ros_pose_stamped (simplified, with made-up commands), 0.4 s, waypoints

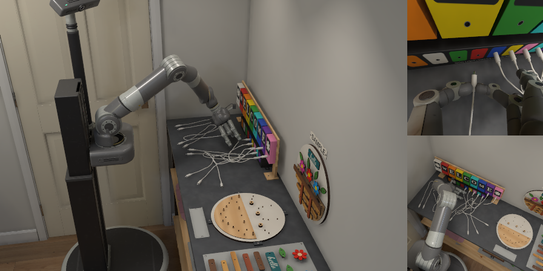R 718 214 891, 55 -23 -81, -23 -97 11, 4, tips 0 -17 158, 30 97 175, 0 10 161, -30 99 174. Base. Camera 215 -1890 2144, 13 85 -50, 99 -16 -1
pose: {position: {x: 0.7177, y: 0.2144, z: 0.8912}, orientation: {x: 0.945, y: -0.094, z: 0.298, w: 0.090}}
gripper: {position: 0.0039}
thumb: {thumb_x: 0.0000, thumb_y: -0.0169, thumb_z: 0.1583}
index: {index_x: 0.0303, index_y: 0.0966, index_z: 0.1753}
middle: {middle_x: 0.0000, middle_y: 0.0103, middle_z: 0.1606}
ring: {ring_x: -0.0303, ring_y: 0.0995, ring_z: 0.1743}
base: {forward: 0.0000, left: 0.0000, turn_left: 0.000}

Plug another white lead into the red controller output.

pose: {position: {x: 0.7338, y: 0.1919, z: 0.8954}, orientation: {x: 0.956, y: 0.010, z: 0.288, w: 0.052}}
gripper: {position: 0.0000}
thumb: {thumb_x: 0.0000, thumb_y: 0.0001, thumb_z: 0.1484}
index: {index_x: 0.0303, index_y: 0.0940, index_z: 0.1764}
middle: {middle_x: 0.0000, middle_y: -0.0157, middle_z: 0.1427}
ring: {ring_x: -0.0303, ring_y: 0.0949, ring_z: 0.1766}
